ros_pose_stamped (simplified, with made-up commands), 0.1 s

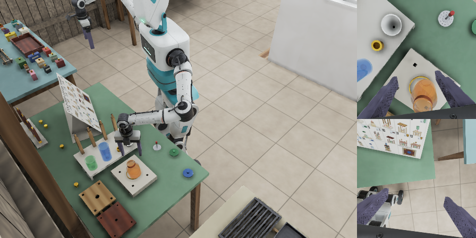R 409 -367 1146, 0 0 -100, 0 -100 0, 128. L 452 390 852, 0 0 -100, -87 49 0, 86. Base. Camera 642 1389 2112, -31 -63 -72, -89 46 -3
right_pose: {position: {x: 0.4095, y: -0.3674, z: 1.1456}, orientation: {x: 1.000, y: 0.000, z: 0.000, w: 0.000}}
right_gripper: {position: 0.1280}
left_pose: {position: {x: 0.4520, y: 0.3903, z: 0.8522}, orientation: {x: -0.506, y: 0.862, z: 0.003, w: 0.000}}
left_gripper: {position: 0.0857}
base: {forward: 0.0000, left: 0.0000, turn_left: 0.000}

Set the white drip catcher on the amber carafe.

right_pose: {position: {x: 0.4098, y: -0.3675, z: 1.1450}, orientation: {x: 1.000, y: 0.000, z: 0.000, w: 0.000}}
left_pose: {position: {x: 0.4384, y: 0.3385, z: 0.8392}, orientation: {x: -0.417, y: 0.909, z: 0.000, w: -0.003}}
left_gripper: {position: 0.0827}
base: {forward: -0.0002, left: 0.0000, turn_left: 0.000}
